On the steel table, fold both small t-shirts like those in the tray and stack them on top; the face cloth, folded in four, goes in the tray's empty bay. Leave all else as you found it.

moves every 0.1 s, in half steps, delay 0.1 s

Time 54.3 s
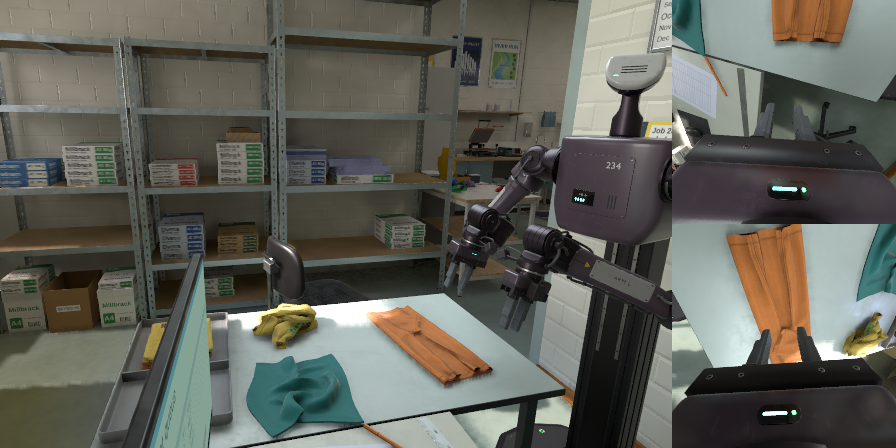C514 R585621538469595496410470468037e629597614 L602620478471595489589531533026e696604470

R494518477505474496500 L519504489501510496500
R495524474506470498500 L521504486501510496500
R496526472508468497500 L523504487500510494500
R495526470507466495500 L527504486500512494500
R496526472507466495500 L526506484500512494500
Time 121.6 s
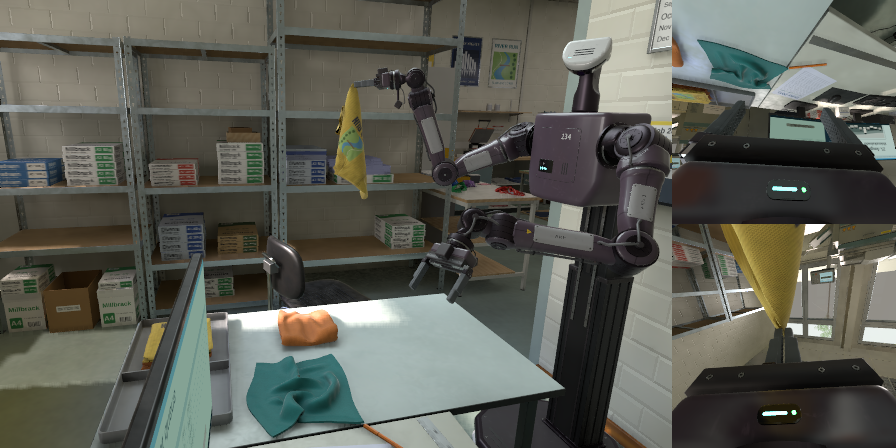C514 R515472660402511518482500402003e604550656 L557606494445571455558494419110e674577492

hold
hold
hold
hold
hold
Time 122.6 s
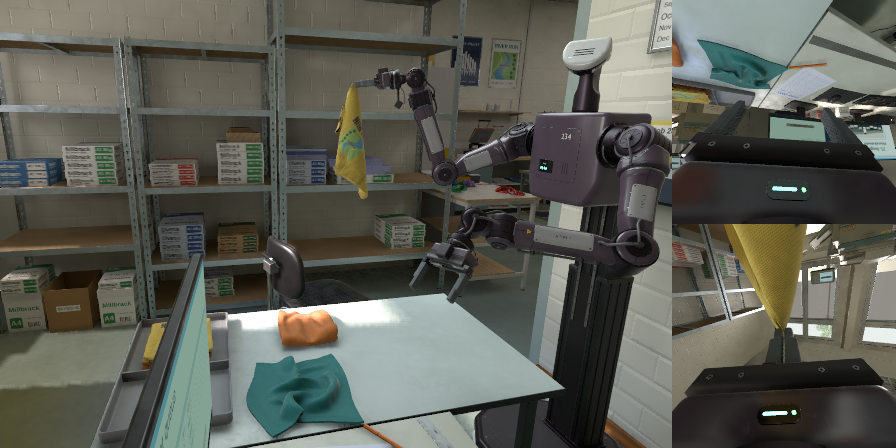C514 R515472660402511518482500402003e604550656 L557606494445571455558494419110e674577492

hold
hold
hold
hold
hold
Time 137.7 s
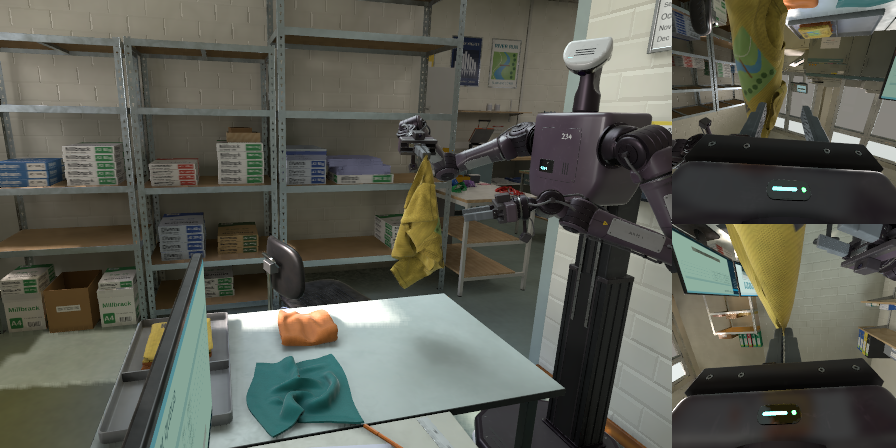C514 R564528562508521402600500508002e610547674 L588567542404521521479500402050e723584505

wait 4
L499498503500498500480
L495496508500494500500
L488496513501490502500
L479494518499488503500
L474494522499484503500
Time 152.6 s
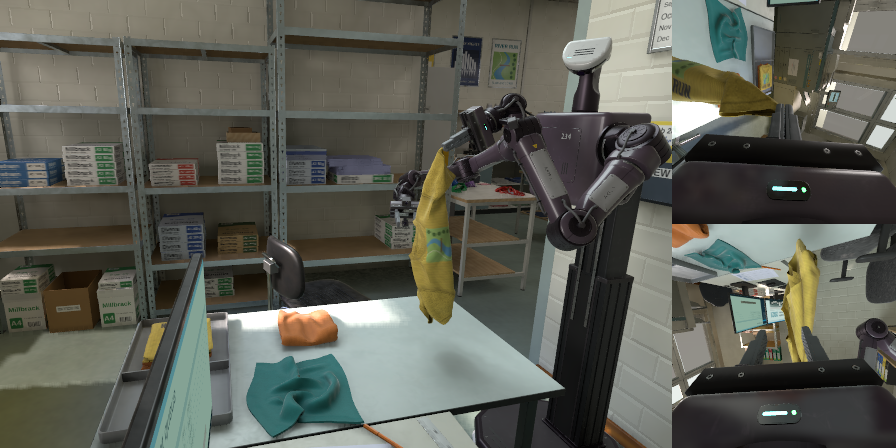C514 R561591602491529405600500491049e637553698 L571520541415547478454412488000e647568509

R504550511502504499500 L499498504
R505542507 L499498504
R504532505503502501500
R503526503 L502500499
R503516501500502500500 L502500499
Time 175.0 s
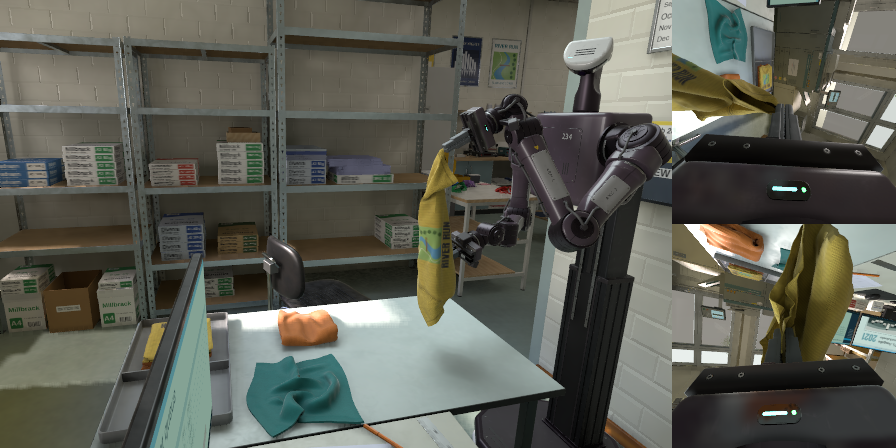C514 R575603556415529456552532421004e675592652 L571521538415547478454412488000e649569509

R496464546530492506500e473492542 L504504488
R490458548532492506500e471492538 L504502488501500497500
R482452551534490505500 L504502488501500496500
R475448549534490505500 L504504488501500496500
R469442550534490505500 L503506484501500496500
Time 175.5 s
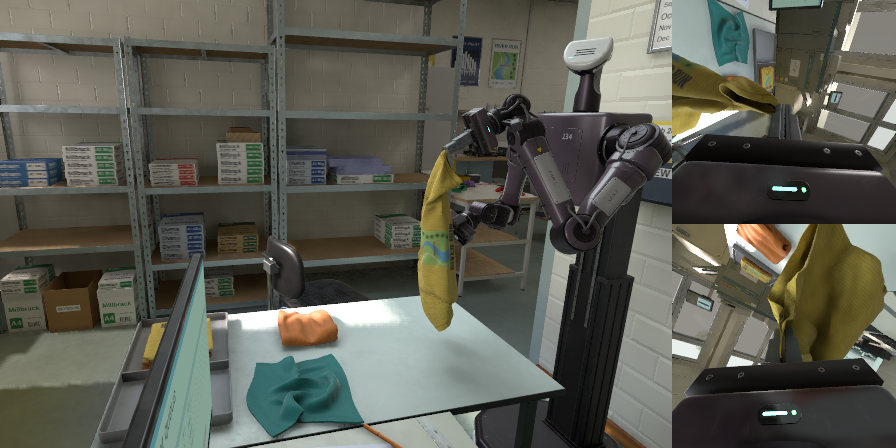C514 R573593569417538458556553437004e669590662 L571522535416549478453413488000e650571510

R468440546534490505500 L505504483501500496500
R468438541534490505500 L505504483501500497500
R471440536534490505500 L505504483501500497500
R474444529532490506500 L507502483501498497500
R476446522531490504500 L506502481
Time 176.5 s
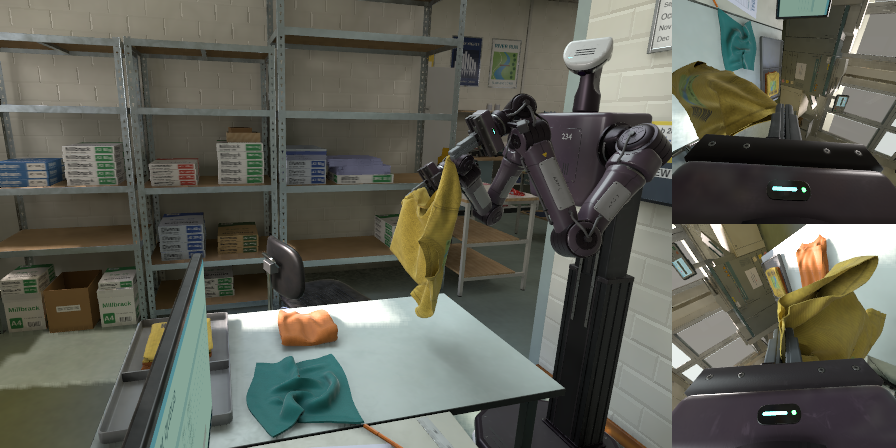C514 R557563587421554472558581491004e649588656 L572525525418553478449415486000e653575513

R484460508520494503500 L505500485
R487466505518494502500 L505500490
R491472503516496503500 L505500492
R494478502511496502500 L504500492
R496486501507496502500 L502498495
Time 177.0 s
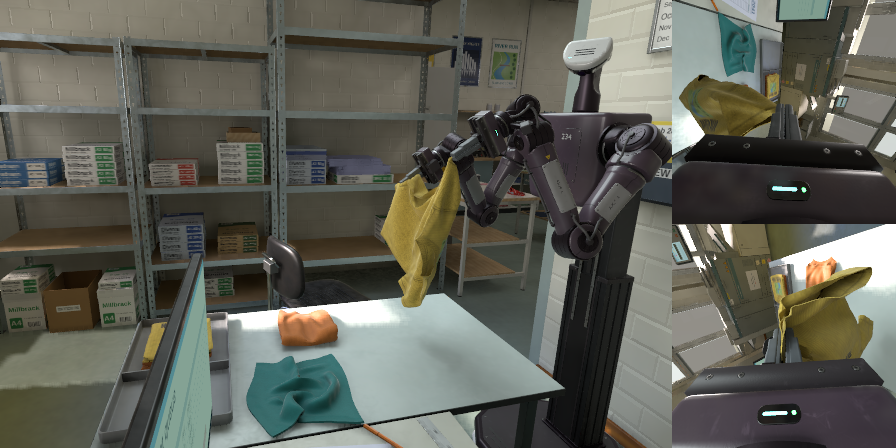C514 R552552589421557478556582511004e638586646 L573525521418553478449415486000e655576514

R498490501505498502500 L503498497
hold
hold
R503498501
hold
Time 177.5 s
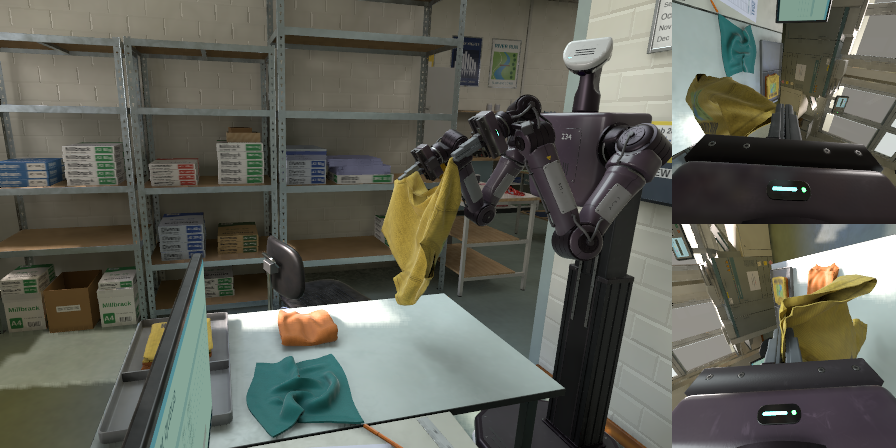C514 R551551589421557479555582515004e637585645 L573525521418553478449415486000e655576514

hold
L503498501
hold
hold
hold
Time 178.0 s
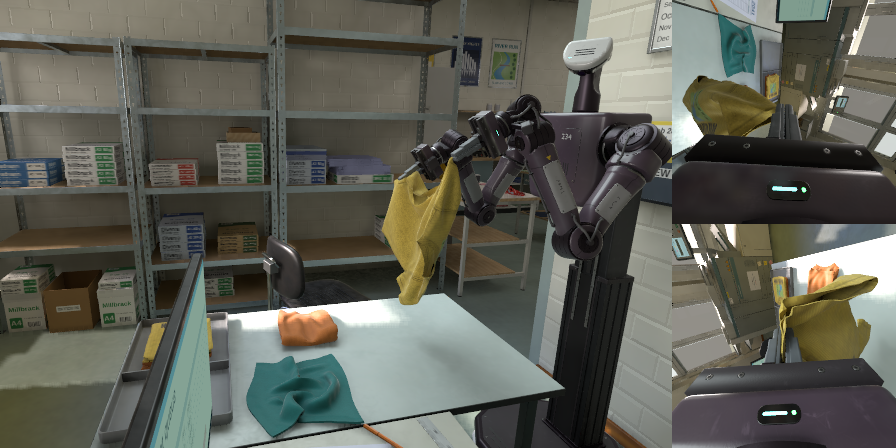C514 R551551589421557479555582514004e637585645 L573525521418553478449415486000e655576514

hold
hold
hold
hold
hold
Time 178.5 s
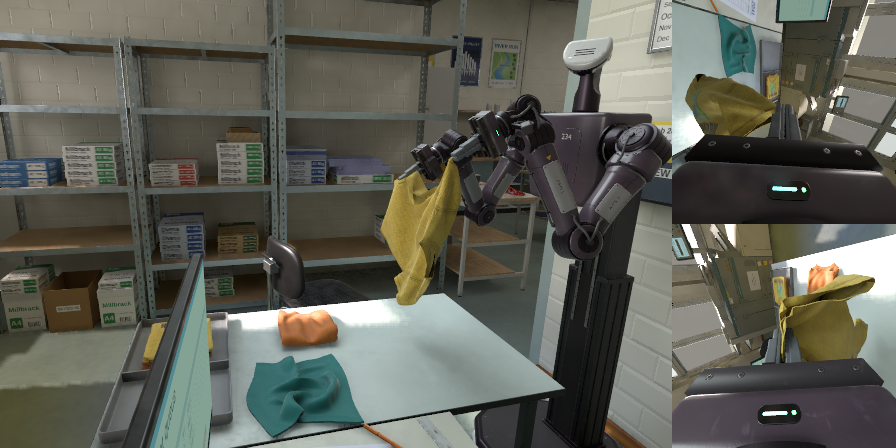C514 R551551589421557479555582514004e637585645 L573525521418553478449415486000e655576514

hold
hold
hold
hold
hold
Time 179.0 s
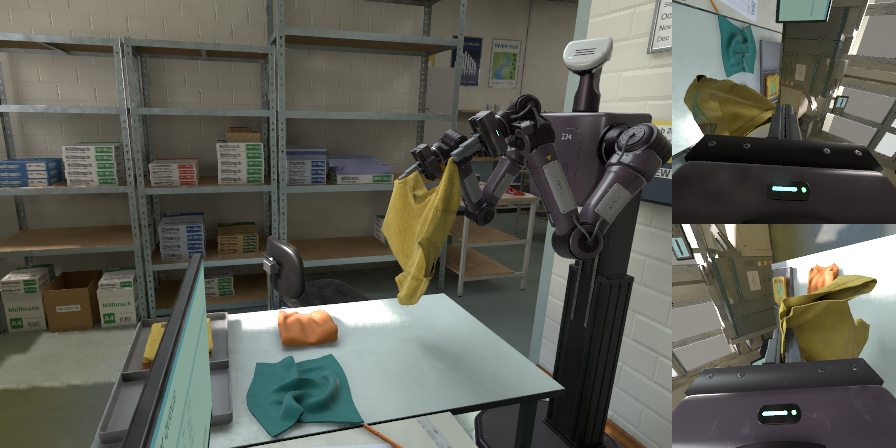C514 R551551589421557479555582514004e637585645 L573525521418553478449415486000e655576514

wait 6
R499498498 L500500500
R492496496 L495500498
R485496493 L488500491
R475496490501498502500 L482498485499498503500
R465496487 L472498480
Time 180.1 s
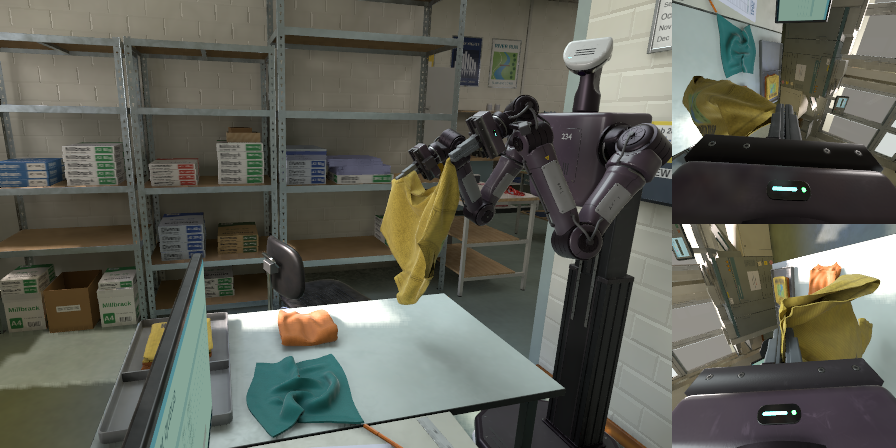C514 R548551588421557479555582515004e636585644 L570526520418553478449415486000e654576514

R458494483499498503500 L467500478499498504500
R450494480499498504500 L461502476499498504500
R448492479499498504500 L458502473499498504500
R446492479498496505500 L458500473498498505500
R446492479 L458500473498498505500
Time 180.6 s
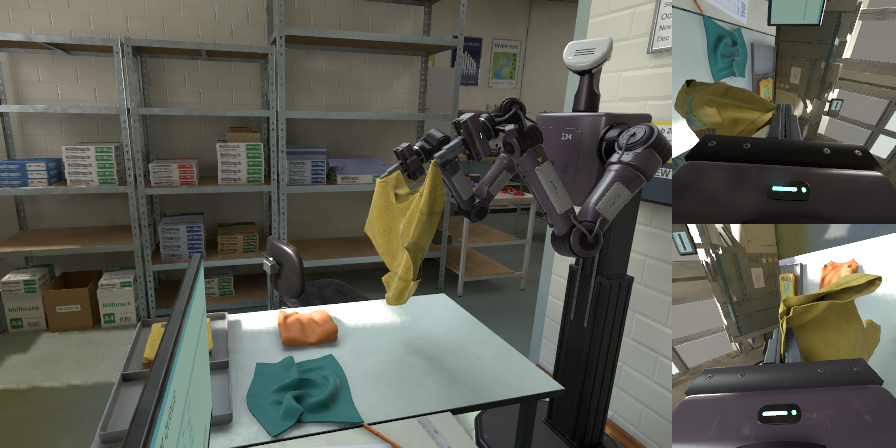C514 R534549583420555477553584515004e629581640 L559526513417550476452413486000e653574512

R446492479499498504500 L458500473499498504500
R446492479499498504500 L458500473499498504500
R446494481499496504500 L458500473498498505500
R448492479498496505500 L458500473498498505500
R448492479498498505500 L458498473498496505500
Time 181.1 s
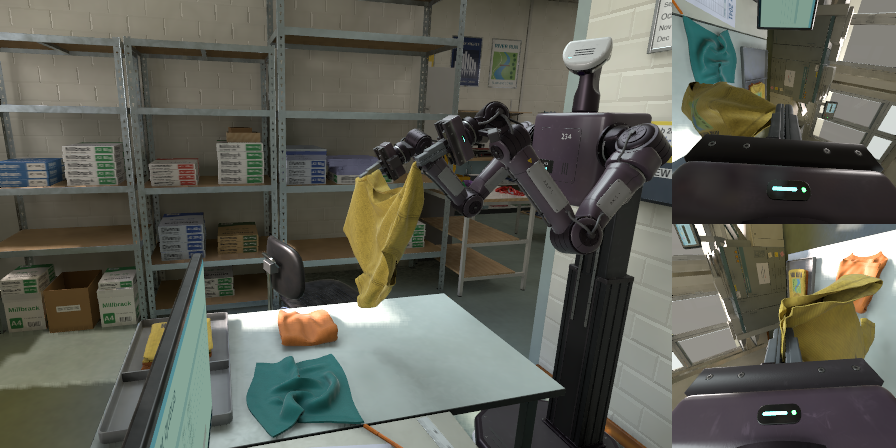C514 R516548576418552474549586516004e620573634 L545527504415546473456411486000e650570508

R446492479499498504500 L458500473
R446492479499496504500e472466476 L458500473499498504500
R446492481e474466475 L459500474499498504500
R451492482499498504500 L461500476498498505500
R456492484499498504500 L464498477498498505500
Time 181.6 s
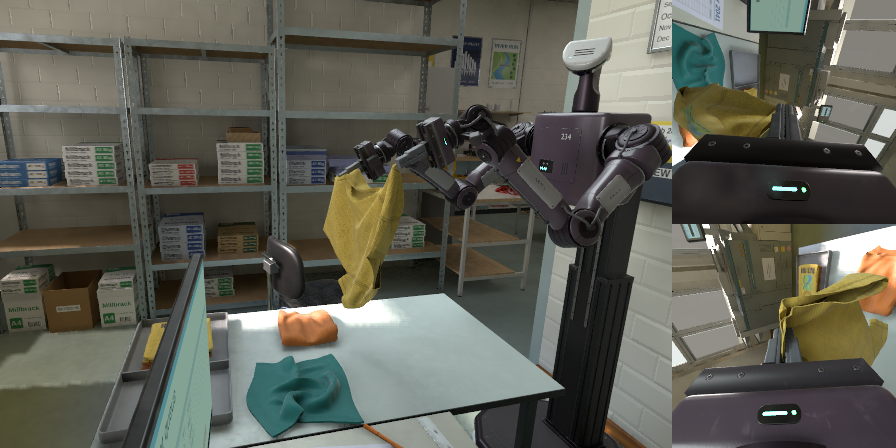C514 R500546570418549471546587516004e612564629 L532528497415543471460410486000e646564504

R465494487 L472498482
R473494491499498503500 L481498488499498503500
R483496495 L489498493
R493496498 L494496496
L499498498501500502500
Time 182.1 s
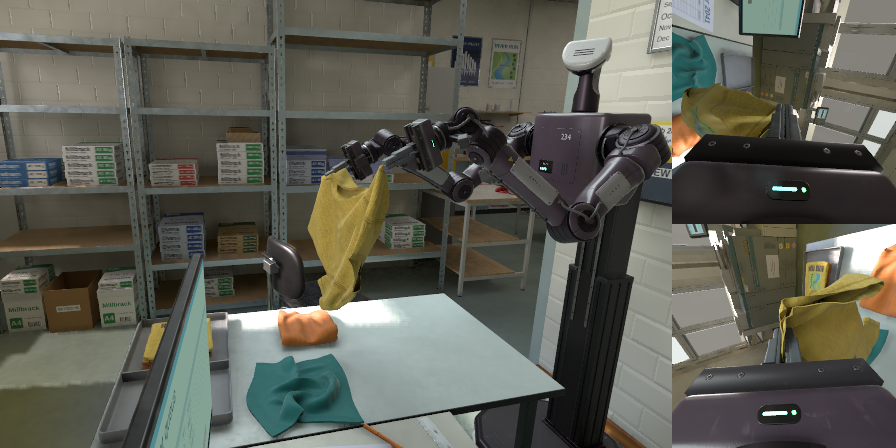C514 R492546568417548470545588516004e608559627 L526528493414541469461409486000e644561503

hold
R503498501
hold
hold
hold
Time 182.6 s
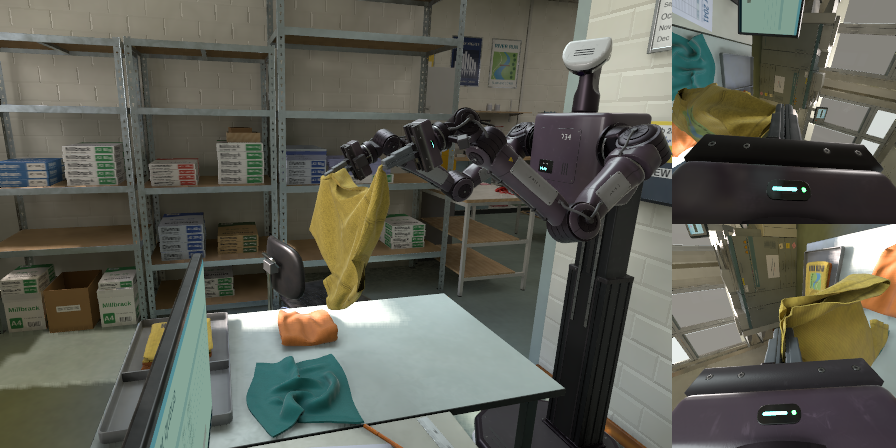C514 R492546567417547470545588516004e608559626 L526528493414541469462409486000e644561503

hold
hold
hold
hold
hold
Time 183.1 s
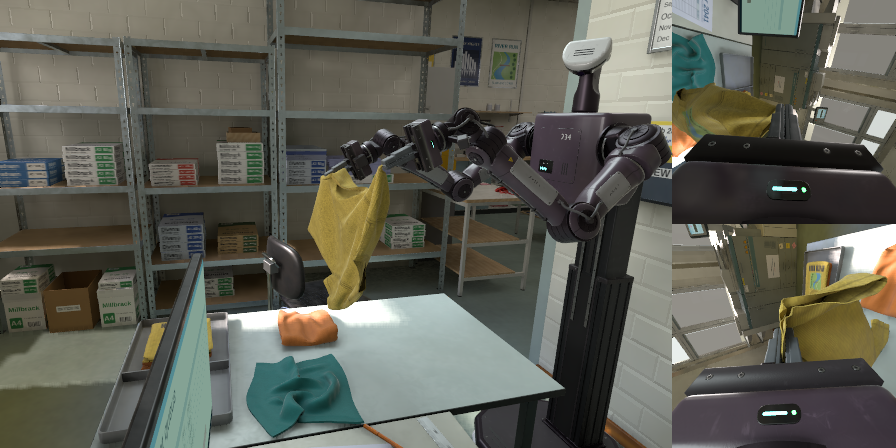C514 R492546567417547470545588516004e608559626 L526528493414541469462409486000e644561503

hold
hold
hold
hold
hold
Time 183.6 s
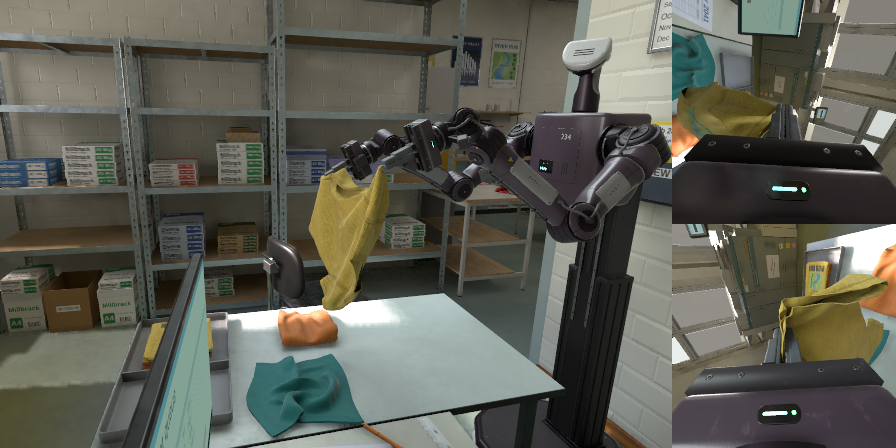C514 R492546568417547470545588516004e608559626 L526528493414541469462409486000e644561503

hold
hold
hold
hold
hold
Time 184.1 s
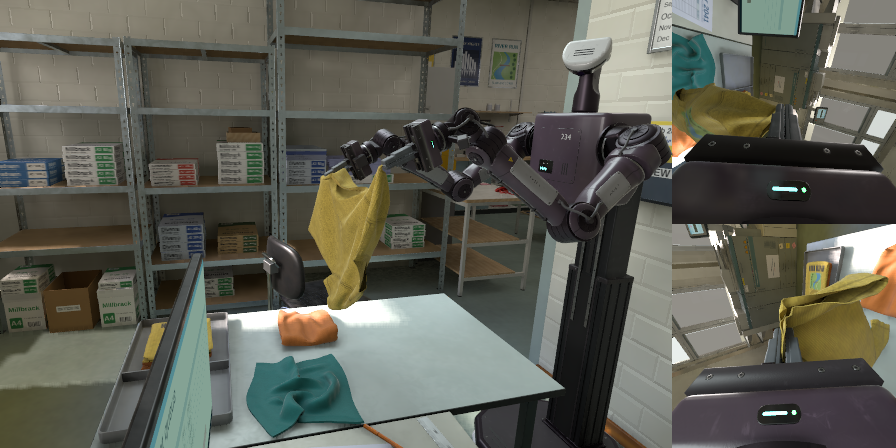C514 R492546568417547470545588516004e608559626 L526528493414541469462409486000e644561503

hold
hold
hold
hold
hold
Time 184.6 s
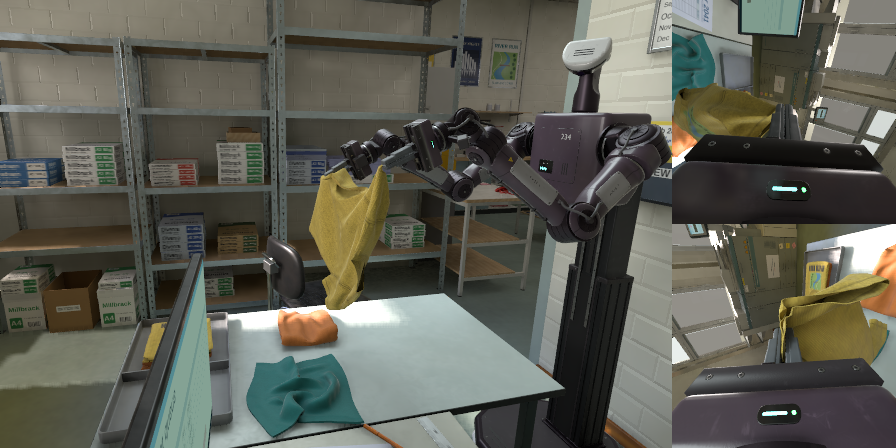C514 R492546568417547470545588516004e608559626 L526528493414541469462409486000e644561503

hold
hold
hold
R503504503 L503506501
R503514503 L503516503
R503530503 L505530502
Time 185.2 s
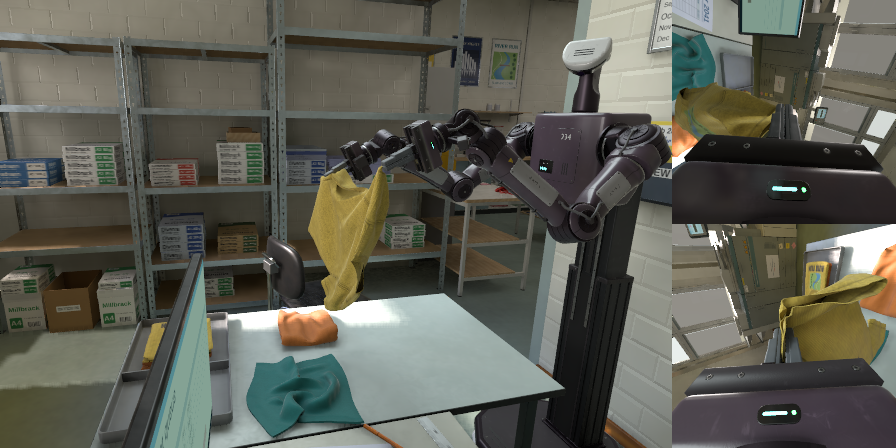C514 R492547568417548470545588516004e609559627 L526530493414541469462409486000e645562503

R505546502 L507542502499500498500e515518505
R508562504 L510560505501500497500e521524505
R513568506501500497500 L514568510501500497500e527528499
R524572515 L528570513501500496500
R538570518501502497500 L544568516502500495500
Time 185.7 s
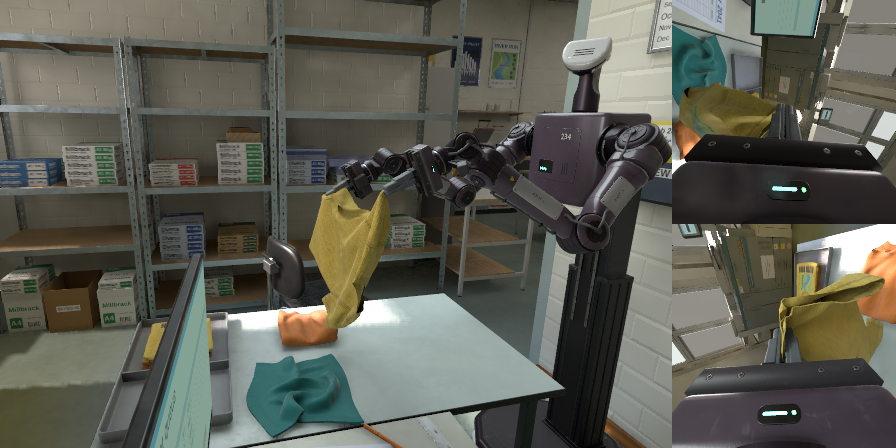C514 R494563569418549470546587516004e612564629 L528545494415543469460410485000e651568503

R558566524501504496500 L563566522502500495500
R574562528502504495500e552550532 L577562530502500493500
R580564533 L584560531502500493500
R580564533503502497500 L586560531504500492500
R575568530502502495500 L579564529504500492500
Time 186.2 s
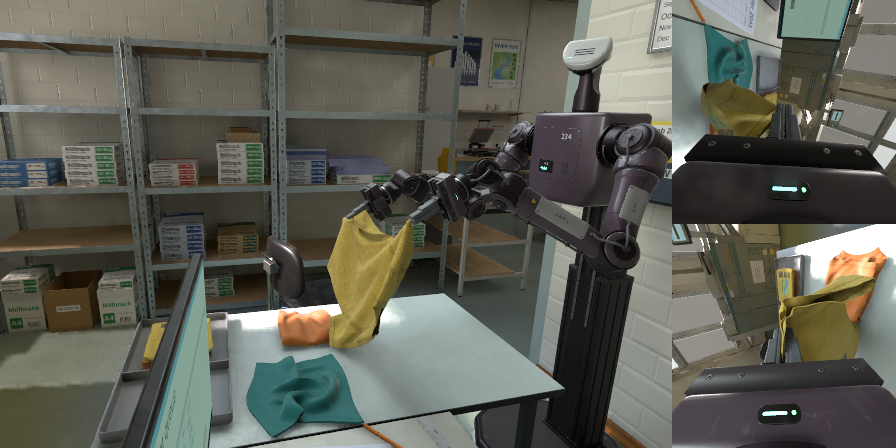C514 R514583576419552474550585516004e629581642 L550564502418549471454413483000e673580499

R570570530502502493500 L574566528503500490500
R568572529502502493500 L572568527503502490500
R570572528502502495500 L572566527503502490500
R572572529502504495500e555516540 L575564530503502490500e562500484
R573572531502504495500 L577564530503502490500e560494478
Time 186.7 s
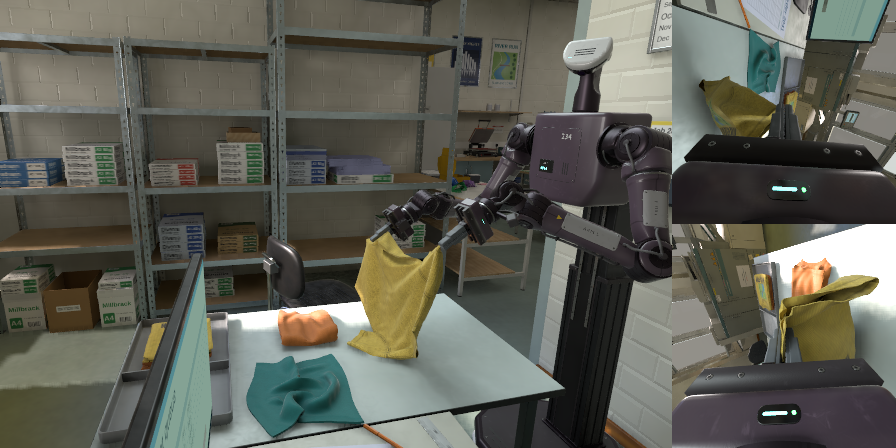C514 R534603584421557476555582516004e645587655 L570583509422557474446418482000e692582493

R572572529502502495500 L574566528503502490500e556484471
R570572528502502493500 L572566529503500490500e548476468
R568572529502502493500 L572566529503500490500
R566570529502502495500 L572568529503502490500
R565568527502502495500 L573570531503502490500
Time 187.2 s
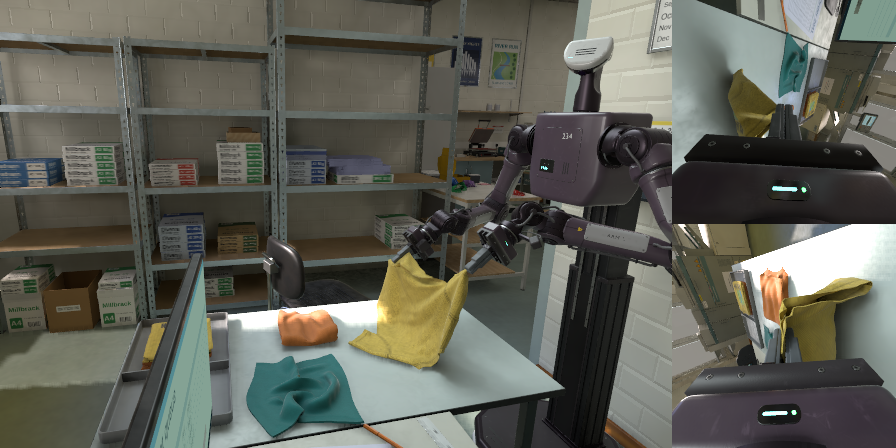C514 R553623591424562479560579516004e660588665 L590602517427564476439423480000e706575483

R565568527504502492500 L573568531503502490500
R563568526504504492500 L572570529502502489500
R560568525502506495500 L573574531503502486500
R560568525502504495500 L571574532505504485500
R560566525502504493500 L573576531505504485500
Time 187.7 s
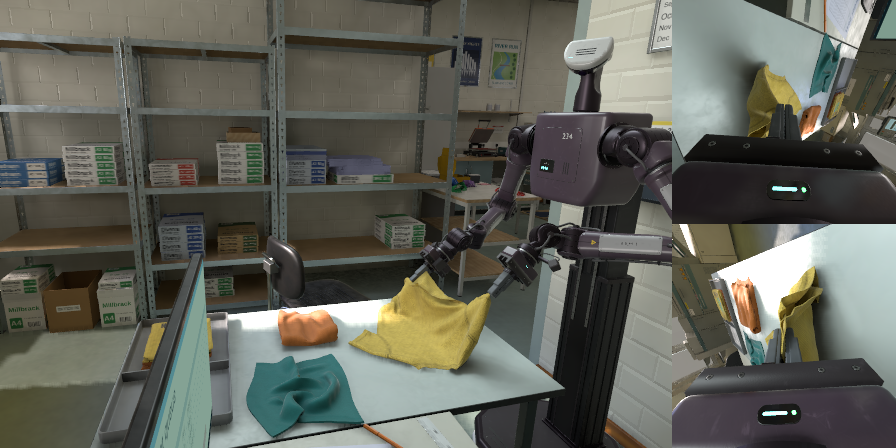C514 R570643598427567483565575516004e670586671 L610622524435573481430432479000e712570479

R558564524502506493500 L573576531503504486500
R555562523500506494500 L570574530503504486500
R551554522501504496500 L568572529505502485500
R549546523502504495500 L568570529505502483500
R546538522502504495500e527500499 L565562527505502483500
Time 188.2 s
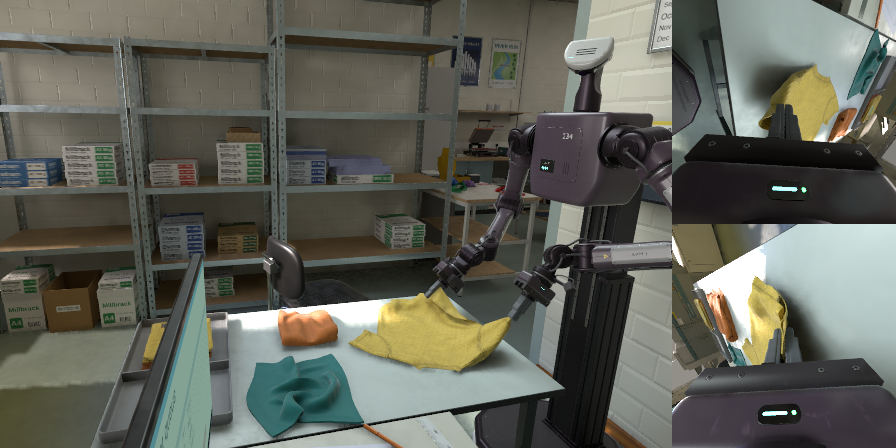C514 R583658604430570486569571513004e676585672 L628641531444581485421442479000e717571481

R540532517501504497500 L559554523505500485500
R533524514499504498500 L549544518504500488500
R525516510 L537534514503500490500
R515508505499502498500 L525522510502502493500
R508504505 L515512507
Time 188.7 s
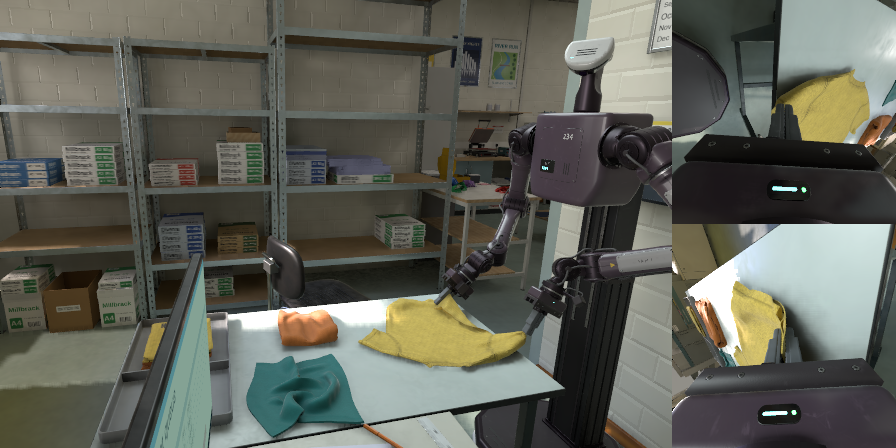C514 R592665607431572489571570511004e682585672 L641654536454588488415452477000e721572484

R505502502 L508504504499500498500
hold
hold
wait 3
L500500500
hold
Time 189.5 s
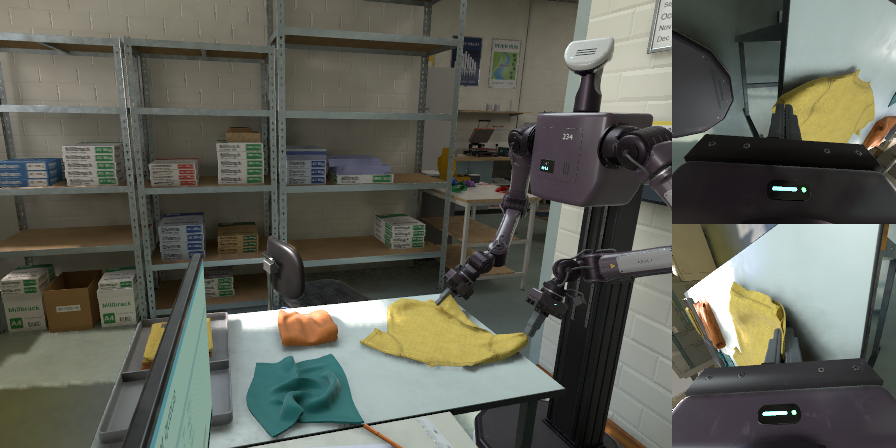C514 R593665608432572489571569511004e682585672 L642655537455588488414453478000e722572484

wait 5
L503498501
R501498502
Re502510506 Le503510497
R503498501e503518508 Le502518495
Re502522510 Le501522491
Re502524510 L501496502e499524492
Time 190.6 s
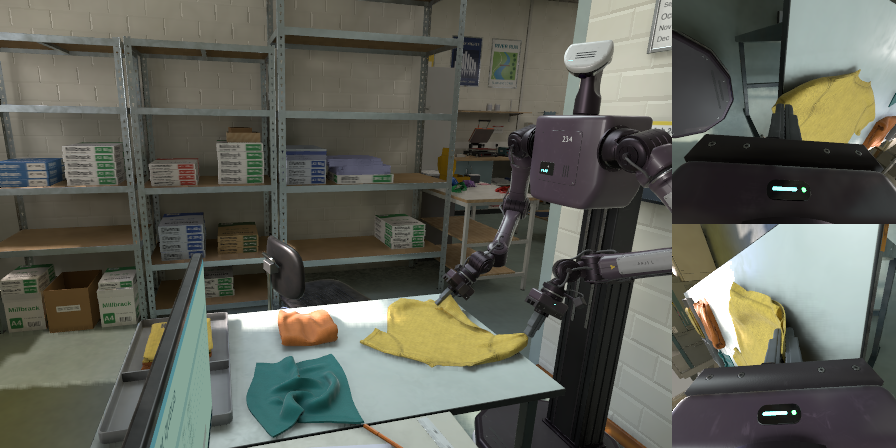C514 R593665608432572489571569511004e683588674 L642655537455588488414453478000e722575483

Re502528510 Le499528492
Re502532512 Le498530490
Re502534512 L500498500e497532491
Re502534510 Le495534491
Re501534508 Le493536492
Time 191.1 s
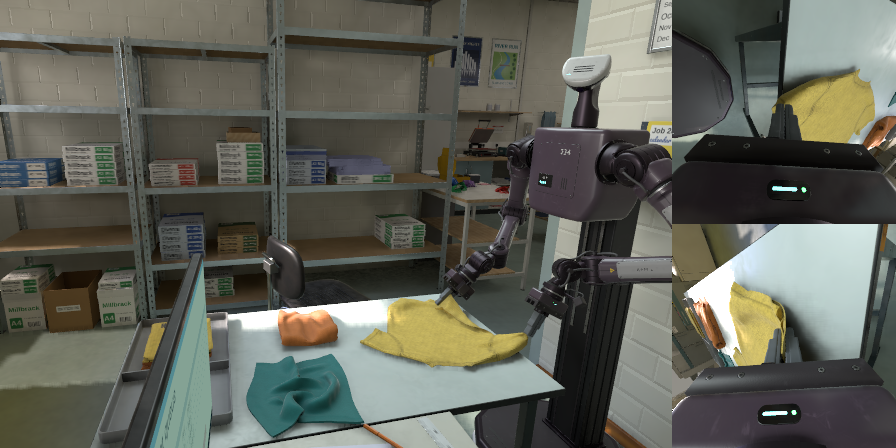C514 R593665608432572489571569511004e683595677 L642655537455588488414453478000e722582481

Re501534508 Le491538493
Re501534508 Le490538495
Re500530506 Le489536498
Re499526504 Le487532498
R501500502e499522503 L500502500e487528500
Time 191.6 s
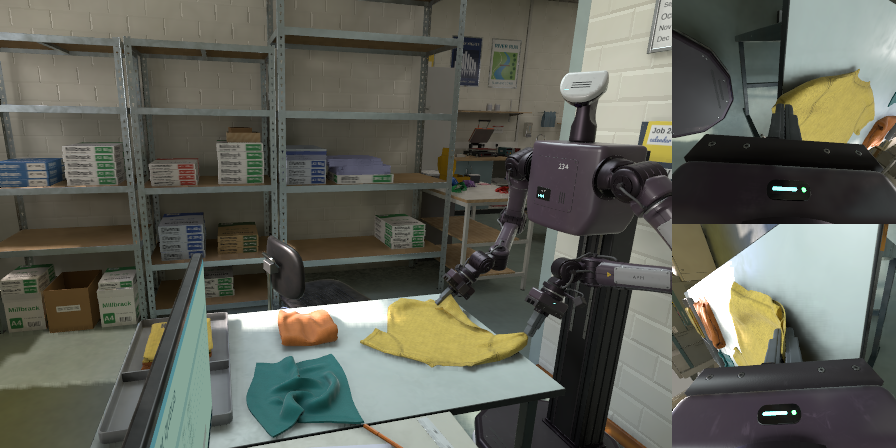C514 R593665608432572489571569511004e684605680 L642655537455588489414453478000e718593480

Re498516501 Le490522502
hold
L503500501
hold
hold
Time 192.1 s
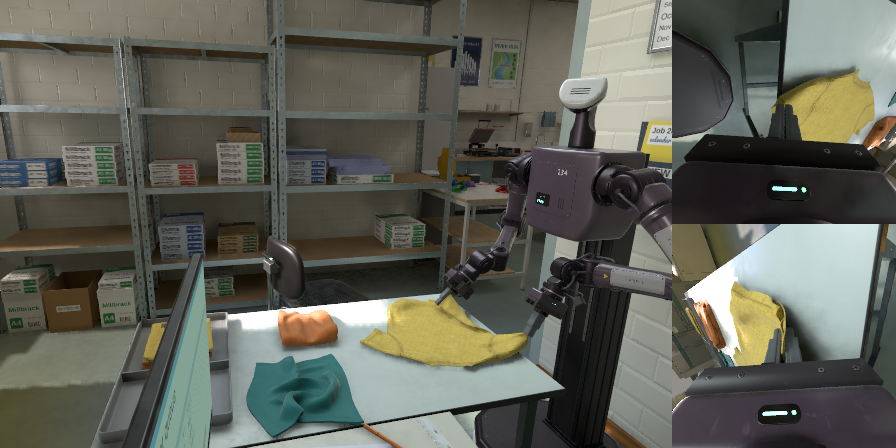C514 R593665608432572489571569511004e684607680 L642655537455588488414453478000e717596480

hold
hold
L501498502
L501494502
R503500501501502502500 L498490501
L494488500501500497500
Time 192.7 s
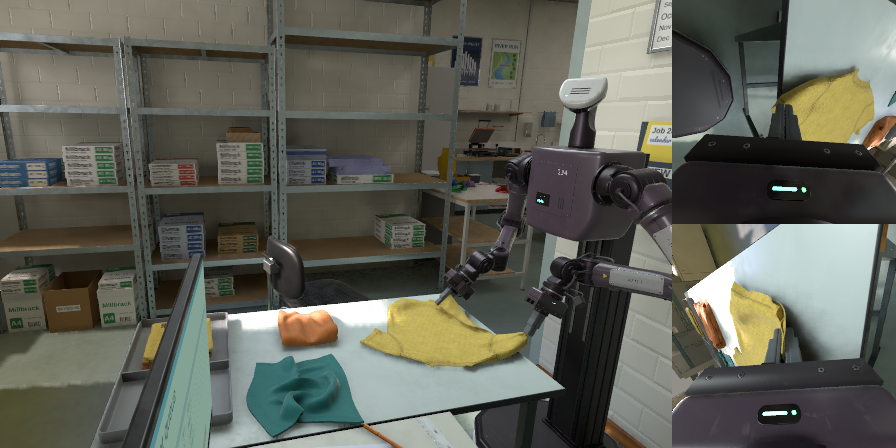C514 R593665608431572490571570510004e684607680 L642654537455588488414453478000e716597480

R501498504501502502500 L492484501501502496500e481510500
R504498505501504502500 L490478502e464514500
R504498505501504502500 L486474503501502496500e440510494
R504498505501504502500 L482474502500502494500e417496481
R505498507501504502500 L477472500500502494500e420488478
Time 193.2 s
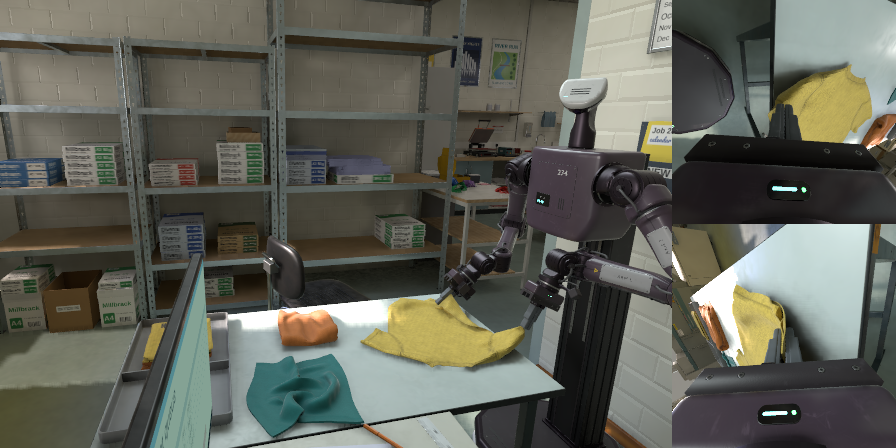C514 R594665609429570492570571509004e685607679 L638648537458590490412457479000e703598479

R505498507499506504500 L470470500499504492500e451490488
R507496508499506504500 L467468503500504489500e481506505
R508496510499506504500 L463466503500504489500e492522520
R507496508499506504500 L457470505502504489500e491532535
R507496508501506504500 L452474503502506489500e478534540
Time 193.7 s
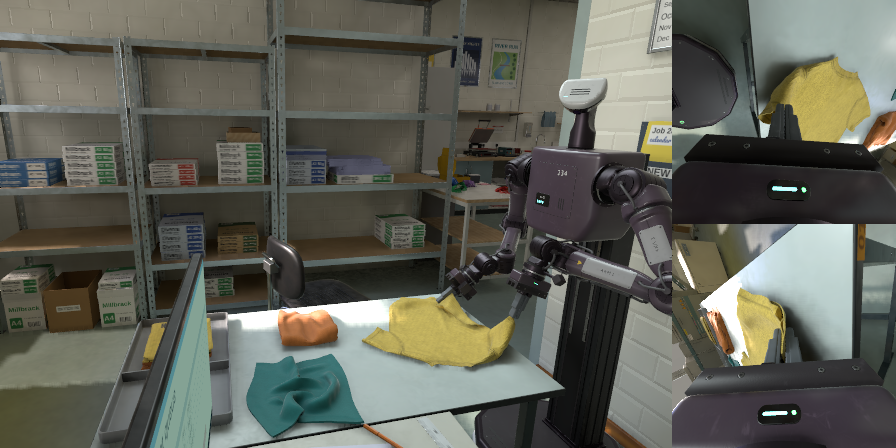C514 R595664611426568495567574505004e686608678 L629641537466594491408465482000e696599479

R505498509501506504500 L449480501500506489500e465528538
R505498507499506504500 L448484502500504489500e453524536
R505498507499506504500 L446488503502506487500e454524542
R505500509499508504500 L444492503502506487500e460528555
R507500508499508504500 L442496504500506487500e464526558
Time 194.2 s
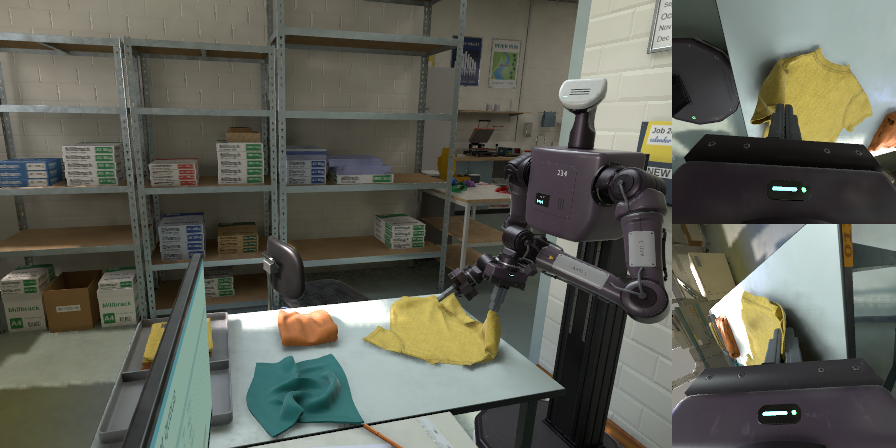C514 R596664613424565500565576501004e689608676 L612636538479598494403478487000e685608493

R507500508499506504500 L442500504500506487500e464526564
R507500508499506503500 L441502502502506487500e469526573
R507500508499506504500 L443508501502506487500e470522577
R506500506499506504500 L444516503502506487500e464512571
R507502508499506504500 L444520503502506487500
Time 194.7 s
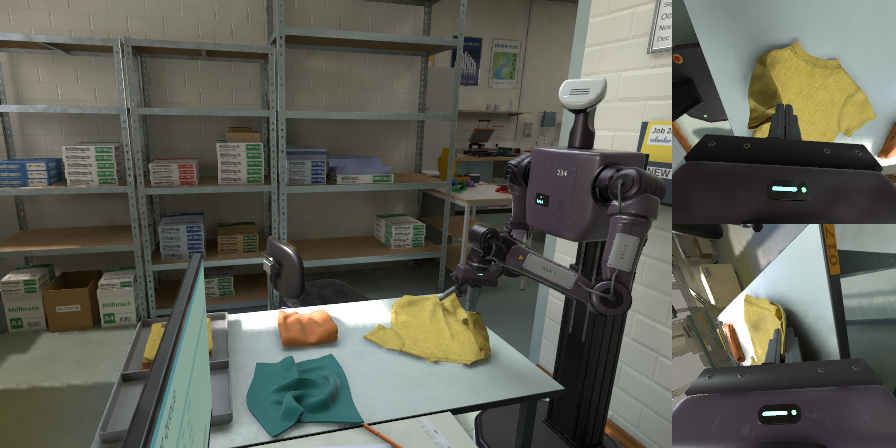C514 R598664615421562505562579497004e691609675 L596638539493600496401492493000e675614513

R505502509499506504500 L445522501502506487500
R507502508501506504500 L445526501502508487500
R506502506501506504500 L449530501500508487500
R504502505499506503500 L452532503500506487500
L456536501501506485500
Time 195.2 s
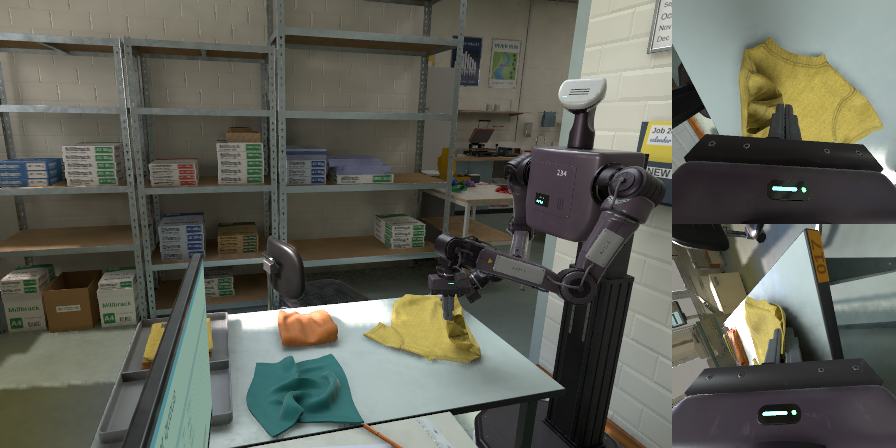C514 R599665617420559509559581494004e692609673 L582646540506600497400506499000e664611523

R503498501 L458538500501508485500
L461538499502506487500
L468536501502506487500
L477534500500506489500
L480530499501506491500
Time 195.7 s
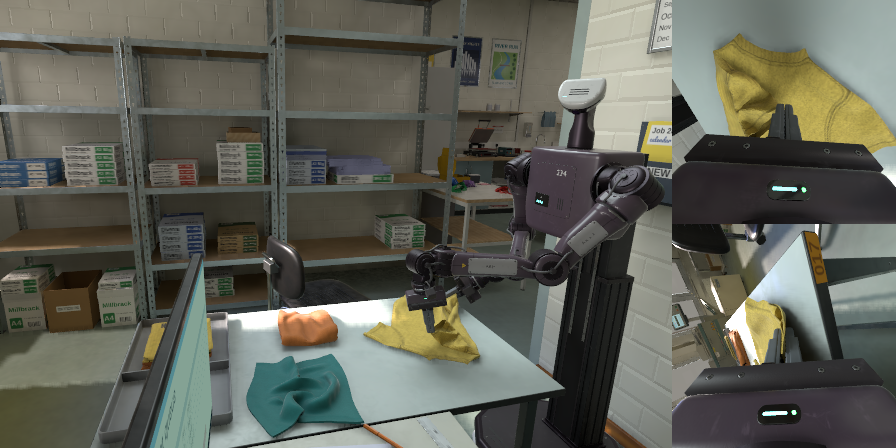C514 R599665617420559509559581493004e693609673 L570658541522597497403522506000e647599535

L484526497501504491500
L489522500499504492500
L493518498500504494500
L496512499501502496500
L498506501
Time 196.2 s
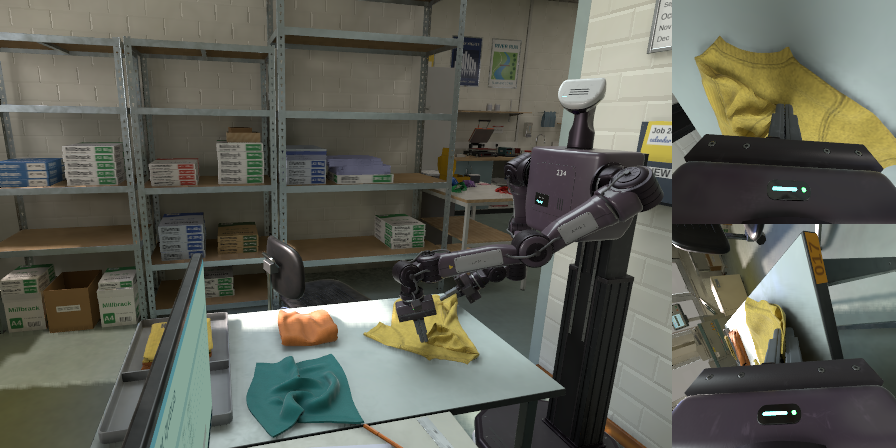C514 R599665617420559509559581493004e693609673 L567664541530595496405530510000e637586539

L500504500500500500500
hold
hold
hold
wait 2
L508496497
